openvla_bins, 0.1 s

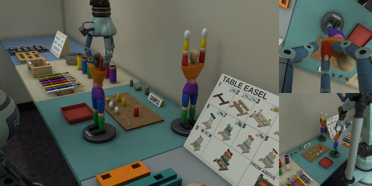R -125 -108 951, -3 92 39, -49 -35 80, 31, tips 0 -23 147, 21 12 147, -21 12 147. Base. Camera 593, 2 -92 -40

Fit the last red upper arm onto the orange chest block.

128 127 128 128 128 128 55 128 128 128 128 128 128 128 128 128 128 128 128
